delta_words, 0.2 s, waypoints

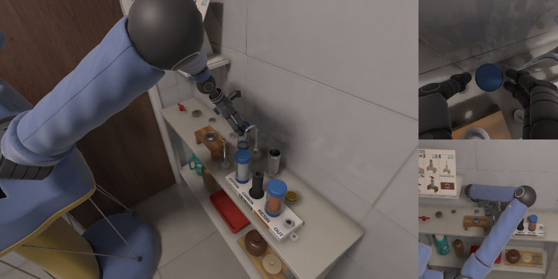R 93 582 768, 53 85 7, 13 0 -99, 69, tips 0 -47 176, 15 45 178, -15 45 178. Base. Camera 716, -6 65 76, 100 9 0

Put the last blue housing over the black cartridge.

R right 3 down 6 near 1 tipaway 0 open 1t500500500i500500500m500500500
